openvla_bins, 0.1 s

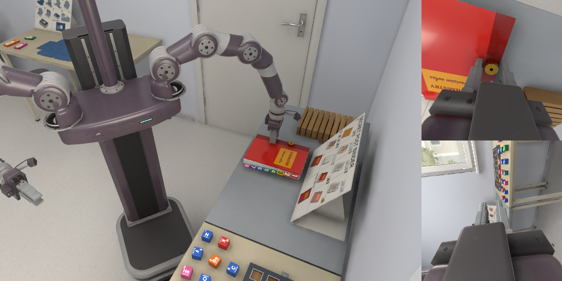R -570 191 1026, 84 45 -29, -17 74 65, 17. L 292 -13 1443, 5 75 66, 39 -62 68, 36. Base. Camera 1016, -5 -75 -66

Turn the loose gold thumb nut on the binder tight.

128 128 128 128 128 128 47 129 127 128 127 122 123 98 128 128 128
